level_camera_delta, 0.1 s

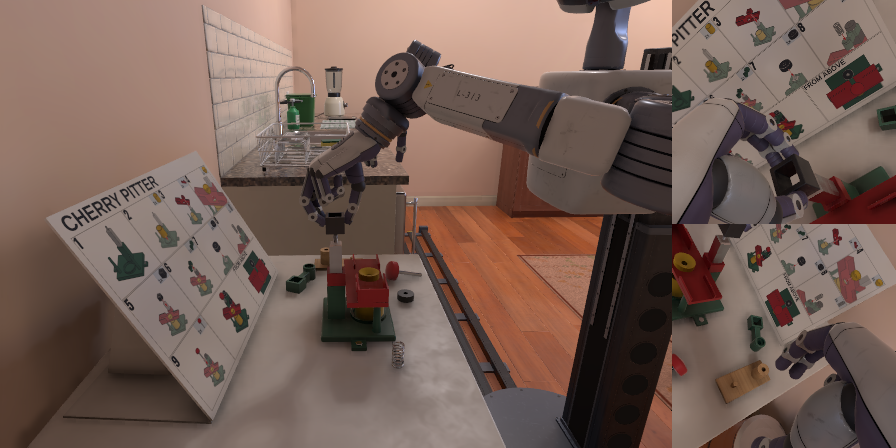R 104 169 910, 0 100 0, -82 0 -57, 62, tips 15 8 125, 24 85 126, 6 86 125, -10 40 66, -21 39 59. L -4 211 642, 0 100 0, 100 0 -1, 25, tips 15 -27 124, 24 -67 125, 6 -67 125, -10 -42 56, -22 -42 50. Camera 402, 0 33 94, 100 1 0

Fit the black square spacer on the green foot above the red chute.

R500500500500500500499t500499500i500500500m500500500r500500499l499500500 L500513499501499501485t502482495i499509497m499508497r499501501l501501500
